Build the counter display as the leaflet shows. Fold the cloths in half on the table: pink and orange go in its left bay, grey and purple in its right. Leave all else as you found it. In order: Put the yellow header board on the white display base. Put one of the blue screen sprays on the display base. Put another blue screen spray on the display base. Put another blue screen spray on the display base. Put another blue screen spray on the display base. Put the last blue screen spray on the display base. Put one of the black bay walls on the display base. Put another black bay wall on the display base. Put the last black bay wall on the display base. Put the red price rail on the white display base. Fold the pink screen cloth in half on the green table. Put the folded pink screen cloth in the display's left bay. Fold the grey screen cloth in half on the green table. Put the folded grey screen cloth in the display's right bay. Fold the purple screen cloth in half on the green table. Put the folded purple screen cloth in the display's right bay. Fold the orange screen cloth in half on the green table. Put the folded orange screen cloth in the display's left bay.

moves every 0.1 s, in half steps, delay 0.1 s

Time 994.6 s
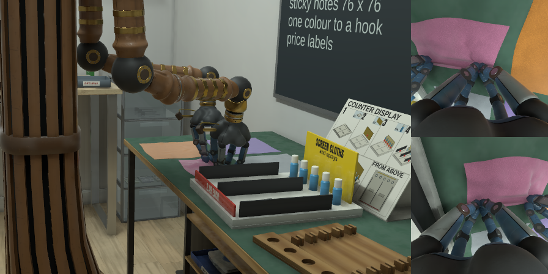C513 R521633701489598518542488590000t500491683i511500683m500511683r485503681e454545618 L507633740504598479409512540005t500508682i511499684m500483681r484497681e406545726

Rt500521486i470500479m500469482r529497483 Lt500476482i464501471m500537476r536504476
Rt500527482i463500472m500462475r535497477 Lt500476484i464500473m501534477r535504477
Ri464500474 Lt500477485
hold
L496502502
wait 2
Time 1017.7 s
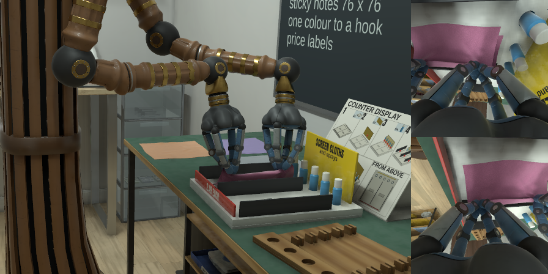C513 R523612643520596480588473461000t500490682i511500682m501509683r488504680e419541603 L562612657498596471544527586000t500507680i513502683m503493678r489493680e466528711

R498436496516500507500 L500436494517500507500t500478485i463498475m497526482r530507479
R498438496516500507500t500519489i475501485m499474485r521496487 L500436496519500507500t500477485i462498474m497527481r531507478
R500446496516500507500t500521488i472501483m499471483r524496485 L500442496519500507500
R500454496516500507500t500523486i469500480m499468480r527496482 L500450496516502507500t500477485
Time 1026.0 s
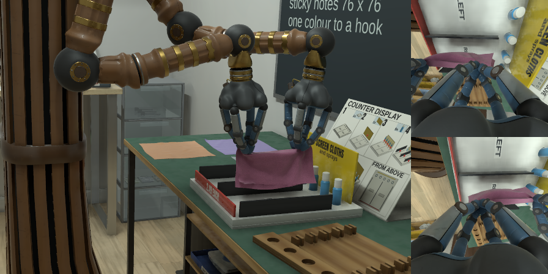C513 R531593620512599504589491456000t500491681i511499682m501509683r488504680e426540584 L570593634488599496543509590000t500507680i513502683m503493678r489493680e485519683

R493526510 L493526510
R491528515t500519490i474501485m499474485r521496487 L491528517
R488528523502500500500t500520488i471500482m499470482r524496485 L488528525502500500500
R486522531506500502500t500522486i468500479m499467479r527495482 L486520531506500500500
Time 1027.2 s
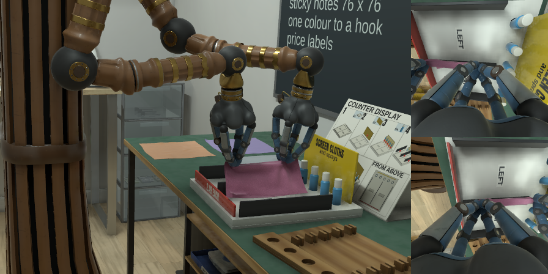C513 R524606639507599515590500456000t500491681i511500682m501509683r489505680e424540584 L564606653485599507542500591000t500507680i513502683m503493678r489493680e479525689

R483518533508500503500t500525484i465500476m499463476r531495479 L483518533508500503500
R483518533510500503500t500526483i463500474m499462474r532495477 L485516535508500503500
R483516535510500503500 L485516535510500503500
R485516533512500503500 L483518533512500503500
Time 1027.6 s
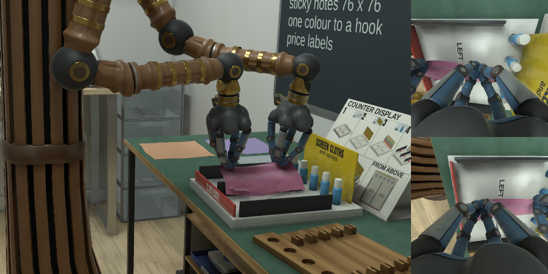C513 R521611647505597522590505456000t500491681i511500682m501509683r489505680e424540585 L561610661482598513542495590000t500507680i513502683m503493678r489493680e478526691

R485516535512500505500t500524486i467500478m499465478r529495481 L483516533512500505500
R483516533512500505500t500525484i465500476m499463476r531495479 L483516533512500505500
R485516533512500503500t500520488i472500483m499471483r523495485 L485516535512500503500
R485518533512500503500t500521487i470500481m499469481r525495483 L483516535512500503500
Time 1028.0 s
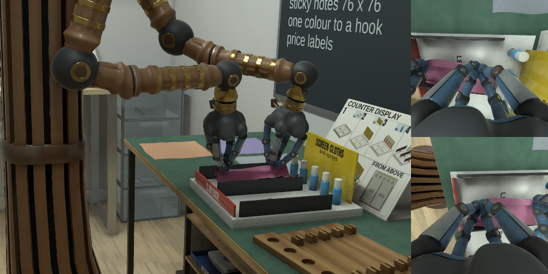C513 R518615654502595530589512457000t500491681i511500682m501510683r489505680e424540585 L558615668479595522543488590000t500507680i513502683m503493678r489493680e478526692

R483518533512500503500t500515492i478500488m499477488r518495490 L483518533510500505500
R488518527510500503500t500517490i476500486m499475486r520495488 L486520525508500503500
R491522517506500502500t500519489i473500484m499471484r523495486 L493520517506500500500
R495522510t500518490i474500485m499474485r521495487 L493520512
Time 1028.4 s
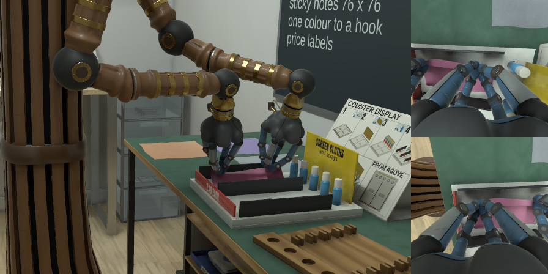C513 R516619661500593537589517458000t500491681i511500683m501510684r488505680e424540586 L555619675477593528543483589000t500507680i513502683m503493678r489493680e478526693

R496518504t500515492i478500488m499478488r517495490 L498518504
R498514502 L498514500
R498510500 L498508500
L498504502
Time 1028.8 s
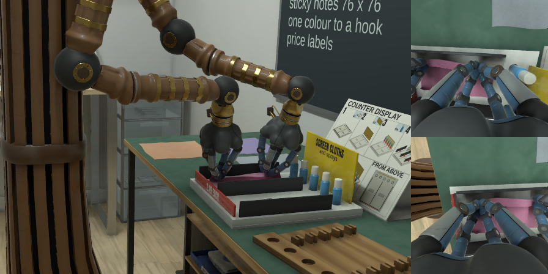C513 R515623662499593537589517458000t500491682i511500683m501510684r488505680e425540586 L555623676477593529543483589000t500507680i513502683m503493678r489493680e479525692

hold
hold
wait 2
L498498500
R498500500 L498498498
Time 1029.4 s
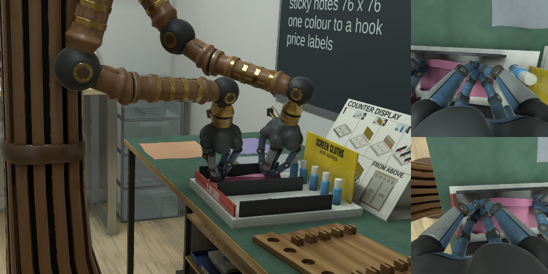C513 R515624662500593537589517458000t500491682i511500683m501510684r488505680e425540586 L555624676477593529543483589000t500507680i513502683m503493678r489493680e479525692

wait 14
Rt500514492i479500489m499479489r516496491 Lt500489493i478498487m497511493r516504490
Rt500505495i489500492m499490493r508496493 Lt500497496i488498491m497503496r507504494
Rt500492497i505500496m499506496r494496497 Lt500510500i503498495m497490500r494504498
Rt500486499i515500498m499514495r487496499 Lt500511498i511498496m497483502r487504499
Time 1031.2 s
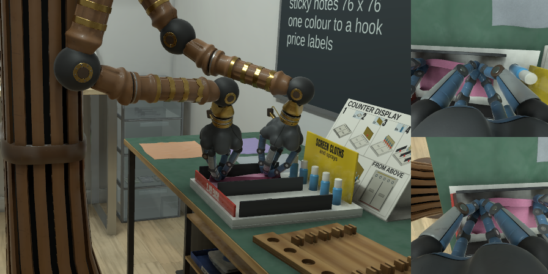C513 R515624662500593537589517458000t500491681i511500683m501510684r488505680e425540586 L555624675477593529543483589000t500508680i513502683m503493677r489493679e479525692

Rt500484500i518501500m499517497r487496500 Lt500516500m497483503r486505500
Rt500490499i510501499m500512499 Lm499489502r491504501
Rt500497499r497499501
Ri499500499
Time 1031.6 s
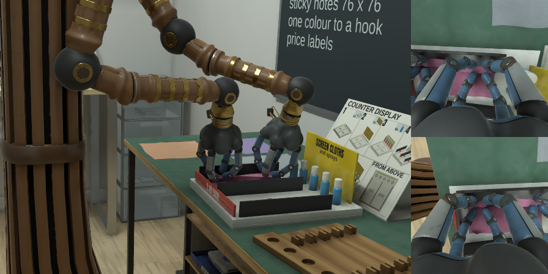C513 R515624662500593537589517458029t500475679i526500680m500524678r476500678e425540586 L555624675477593529543483589027t500523678i523500678m500477679r476499678e479525692

Li501500500
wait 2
R498498500 L498498500
R500496498 L498496498
R500492494 L498492496
R501488492 L500488494
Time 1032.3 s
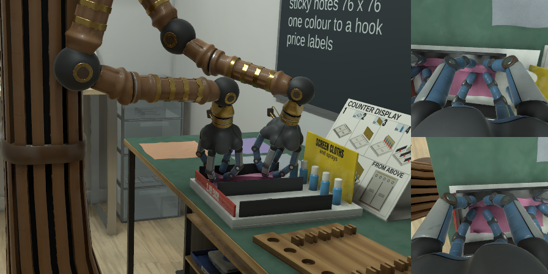C513 R516623661500593537589517458030t500475679i525500679m500525678r475500679e425540586 L555623675477593529543483589030t500525679i525500679m500475679r475500679e479525692

R501484492498500498500 L501484492498500500500
R503480492496500498500 L503478490496500500500
R503474490492500497500 L503472490492500497500
R503466488490500497500 L503466488490500497500
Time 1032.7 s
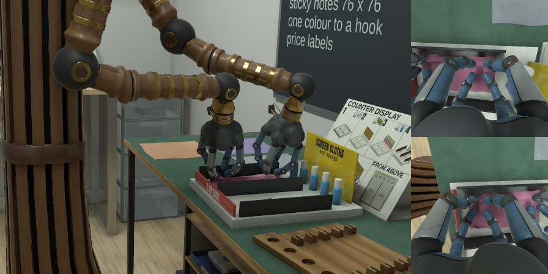C513 R516620659500593536589516458030t500475679i525500679m500525678r475500679e424540586 L556620673477593528543484589030t500525679i525500679m500475679r475500679e479525692

R501458488486500495500 L503458488486500495500
R503450486481500493500 L503450486483500493500
R503446488477500492500 L501446488479500492500
R503444490473500492500 L501444490475500492500
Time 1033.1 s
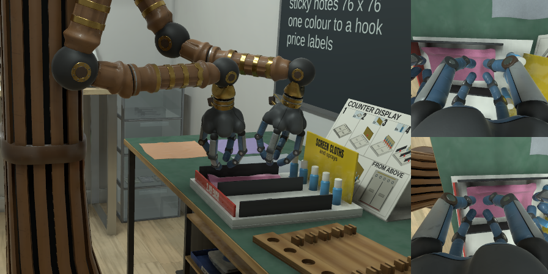C513 R518611656504596526590508456030t500475679i525500679m500525678r475500679e424540585 L557611670481597518542491590030t500525679i525500679m500475679r475500679e474529695

R502442494471500490500 L502444494471500490500
R500450496473500490500 L500450496473500490500
R498472498482500495500 L498472498484500495500
L498492500
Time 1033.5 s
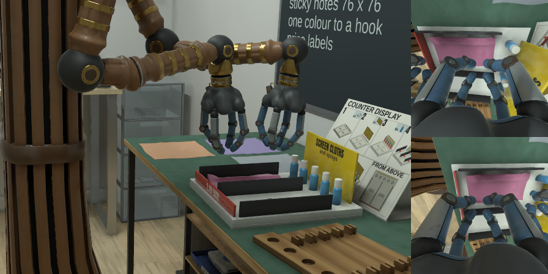C513 R519599653511599507590493456030t500475679i525500679m500525678r475500679e428541586 L558599667489599498542507590030t500525679i525500679m500475679r475500679e466533699

hold
hold
hold
hold
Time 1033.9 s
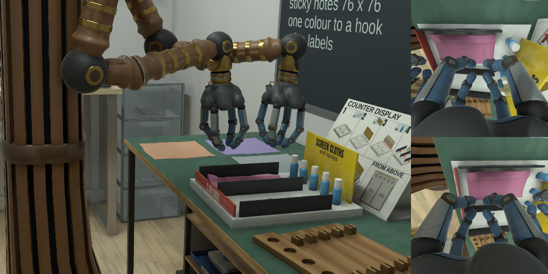C513 R519598653512599504590491456030t500475679i525500679m500525678r475500679e430542586 L558598667489599496542508590030t500525679i525500679m500475679r475500679e466534699

R498498502
L496500500
hold
hold
